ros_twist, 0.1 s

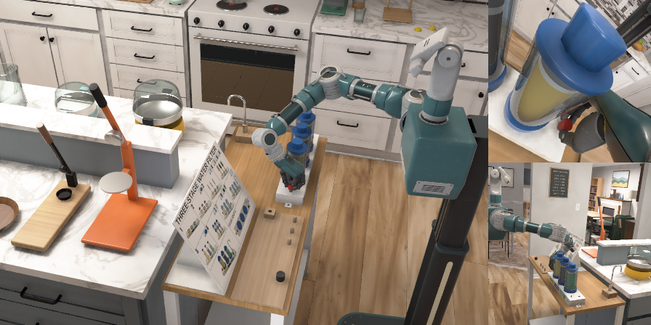R 436 -167 930, 0 0 -100, -100 9 0, 14, tips 15 29 124, 24 57 126, 6 58 125, -10 43 56, -22 41 51. Base. Camera 415 1377 2185, 10 -79 -60, -99 -14 2

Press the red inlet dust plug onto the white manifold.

twist: {linear: {x: 0.001, y: -0.003, z: -0.021}, angular: {x: 0.00, y: 0.00, z: 0.00}}
gripper: {position: 0.000}
thumb: {thumb_x: 0.000, thumb_y: 0.000, thumb_z: 0.000}
index: {index_x: 0.000, index_y: 0.000, index_z: 0.000}
middle: {middle_x: 0.000, middle_y: 0.000, middle_z: 0.000}
ring: {ring_x: 0.000, ring_y: 0.000, ring_z: 0.000}
little: {little_x: 0.000, little_y: 0.000, little_z: 0.000}
cmd_vel: {linear: {x: 0.000, y: 0.000}, angular: {z: 0.00}}
